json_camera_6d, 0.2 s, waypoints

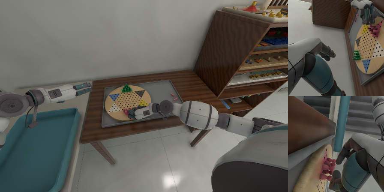R -80 96 763, -61 -17 78, -76 41 -51, 8, tips 24 38 133, 26 79 136, 9 54 93. L -373 -17 595, -10 -9 99, -92 38 -6, 119, tips 21 14 152, 30 -130 154, 6 -130 154. Base. Camera 686, 0 -69 -72
{"right": {"position": [-0.080, 0.096, 0.763], "rotation": [0.232, 0.898, 0.373, -0.761, 0.407, -0.505], "gripper": 0.008, "thumb": [0.024, 0.038, 0.133], "index": [0.026, 0.079, 0.136], "middle": [0.009, 0.054, 0.093]}, "left": {"position": [-0.373, -0.017, 0.595], "rotation": [0.372, 0.920, 0.122, -0.923, 0.381, -0.063], "gripper": 0.119, "thumb": [0.021, 0.014, 0.152], "index": [0.030, -0.130, 0.154], "middle": [0.006, -0.130, 0.154]}, "base": [0.000, 0.000, 0.000]}

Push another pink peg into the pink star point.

{"right": {"position": [-0.061, 0.086, 0.760], "rotation": [0.161, 0.978, 0.133, -0.827, 0.207, -0.523], "gripper": 0.008, "thumb": [0.024, 0.037, 0.133], "index": [0.026, 0.078, 0.136], "middle": [0.009, 0.055, 0.093]}, "left": {"position": [-0.373, -0.017, 0.595], "rotation": [0.371, 0.920, 0.122, -0.923, 0.381, -0.064], "gripper": 0.119, "thumb": [0.021, 0.013, 0.152], "index": [0.030, -0.130, 0.154], "middle": [0.006, -0.130, 0.154]}, "base": [0.000, 0.000, 0.000]}
